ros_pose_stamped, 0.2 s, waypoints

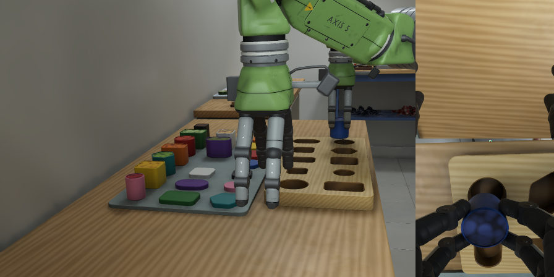R 253 -157 80, 1 0 -100, 0 100 0, 26, tips 19 -21 146, 18 21 146, -18 21 146, -18 -21 146. L 340 459 139, 0 0 -100, 1 100 0, 126, tips 18 74 147, 18 -74 147, -18 -74 147, -18 74 147. Base. Camera 244 1045 342, 28 -93 -24, -96 -27 -5
right_pose: {position: {x: 0.2532, y: -0.1568, z: 0.0802}, orientation: {x: 0.000, y: 1.000, z: -0.002, w: 0.003}}
right_gripper: {position: 0.0259}
right_thumb: {thumb_x: 0.0189, thumb_y: -0.0208, thumb_z: 0.1458}
right_index: {index_x: 0.0184, index_y: 0.0212, index_z: 0.1461}
right_middle: {middle_x: -0.0184, middle_y: 0.0213, middle_z: 0.1462}
right_ring: {ring_x: -0.0184, ring_y: -0.0210, ring_z: 0.1461}
left_pose: {position: {x: 0.3400, y: 0.4593, z: 0.1386}, orientation: {x: -0.005, y: -1.000, z: -0.001, w: 0.000}}
left_gripper: {position: 0.1261}
left_thumb: {thumb_x: 0.0184, thumb_y: 0.0740, thumb_z: 0.1466}
left_index: {index_x: 0.0184, index_y: -0.0741, index_z: 0.1465}
left_middle: {middle_x: -0.0184, middle_y: -0.0741, middle_z: 0.1465}
left_ring: {ring_x: -0.0184, ring_y: 0.0741, ring_z: 0.1465}
base: {forward: 0.0000, left: 0.0000, turn_left: 0.000}

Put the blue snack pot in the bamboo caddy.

right_pose: {position: {x: 0.2413, y: -0.1544, z: 0.0791}, orientation: {x: 0.000, y: 1.000, z: 0.000, w: 0.000}}
right_gripper: {position: 0.0115}
right_thumb: {thumb_x: 0.0185, thumb_y: -0.0090, thumb_z: 0.1413}
right_index: {index_x: 0.0184, index_y: 0.0026, index_z: 0.1392}
right_middle: {middle_x: -0.0184, middle_y: 0.0029, middle_z: 0.1393}
right_ring: {ring_x: -0.0184, ring_y: -0.0033, ring_z: 0.1392}
left_pose: {position: {x: 0.3404, y: 0.4588, z: 0.1375}, orientation: {x: -0.004, y: -1.000, z: -0.001, w: 0.000}}
base: {forward: 0.0001, left: 0.0000, turn_left: 0.000}
